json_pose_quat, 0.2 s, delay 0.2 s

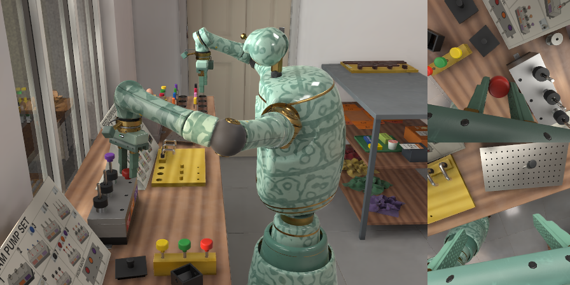R 403 -429 254, 0 0 -100, 0 -100 0, 110. L 512 437 243, 6 8 -99, 81 -59 0, 31. Base. Camera 164 1596 807, 9 -92 -37, -100 -9 0
{"right": {"position": [0.403, -0.429, 0.254], "rotation": [0.002, 1.000, 0.001, 0.001], "gripper": 0.110}, "left": {"position": [0.512, 0.437, 0.243], "rotation": [0.023, -0.889, -0.455, -0.047], "gripper": 0.031}, "base": [0.000, 0.000, 0.000]}

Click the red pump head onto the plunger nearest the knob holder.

{"right": {"position": [0.404, -0.429, 0.253]}, "left": {"position": [0.513, 0.437, 0.243], "rotation": [0.024, -0.889, -0.455, -0.048], "gripper": 0.021}, "base": [0.004, -0.008, 0.007]}
